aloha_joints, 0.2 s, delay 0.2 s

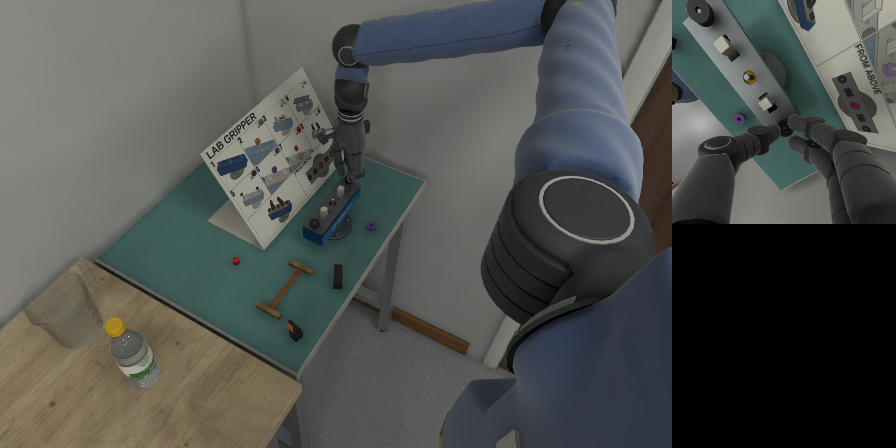R joints 92 116 -112 97 -70 -4 142, 226 -915 129, 0 0 -100, 33 -94 0, 8, tips 0 -16 176, 15 14 177, -15 17 177. Torso joints 916. Base. Camera 313 60 1071, -4 -65 -76, -100 5 0
[1.603, 2.024, -1.948, 1.702, -1.227, -0.068, 2.478, 0.06, 0.000, -0.016, 0.176, 0.015, 0.014, 0.177, -0.015, 0.017, 0.177, 0.916, 0.000, 0.000, 0.000]

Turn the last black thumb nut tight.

[1.491, 2.009, -1.907, 1.708, -1.159, -0.029, 1.687, 0.13, 0.000, -0.022, 0.177, 0.015, 0.020, 0.178, -0.015, 0.020, 0.178, 0.916, 0.000, 0.000, 0.000]
